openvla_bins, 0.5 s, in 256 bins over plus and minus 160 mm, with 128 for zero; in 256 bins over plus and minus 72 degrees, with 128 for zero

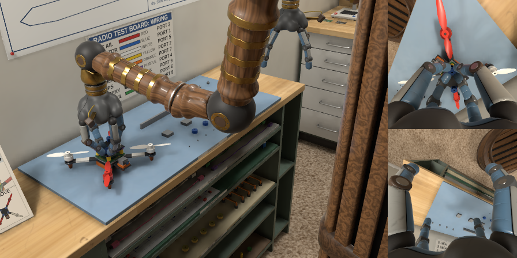R 342 -269 1546, 4 87 49, -83 30 -47, 195, tips 0 -110 179, 109 0 179, 0 109 179, -109 0 179. L -258 55 1232, 4 87 49, -72 37 -59, 15, tips 0 16 179, 17 0 179, 0 -18 178, -17 0 179. Base. Camera 1598, -3 -87 -49

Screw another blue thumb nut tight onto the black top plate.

128 128 128 128 128 128 255 128 128 128 128 128 128 128 128 128 128 128 128 128 128 129 132 211 176 0 128 128 128 129 129 128 129 127 129 128 128 128 128 128 128
